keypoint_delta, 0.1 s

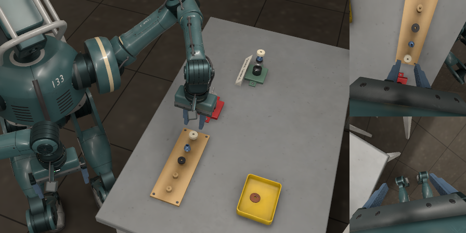R -292 956 581, 0 100 0, -92 0 -38, 110. L 62 946 794, 0 100 2, -93 -1 38, 36. Base. Camera 1046, 0 76 65, 100 0 0

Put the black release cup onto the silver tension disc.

R500500500500500500500500500 L481511457500500498500500498
